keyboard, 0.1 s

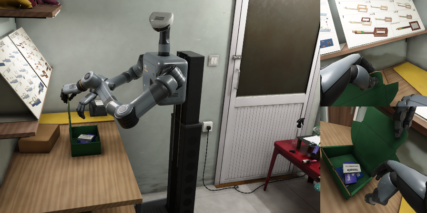R -409 670 1668, 6 99 -8, -78 0 -62, 53, tips 17 12 124, 27 81 125, 6 82 124, -16 82 121. L -495 537 1580, -28 85 45, 96 21 20, 0, tips 17 -39 123, 24 -54 125, 6 -52 124, -13 -49 120. Base. Camera 807, 1 34 94, 100 -4 0

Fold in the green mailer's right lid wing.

R> a2 r3 w9 q3
